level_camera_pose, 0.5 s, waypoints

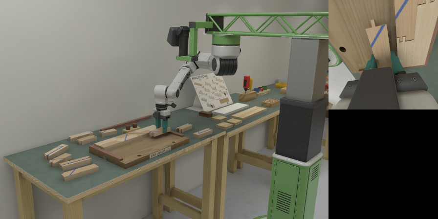R -11 613 1817, 1 100 0, -73 0 68, 41. Base. Camera 677, 0 26 97, 100 -1 0
R497653704501600500427500568041 B500500500

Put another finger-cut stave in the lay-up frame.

R497656704500600500427500568001
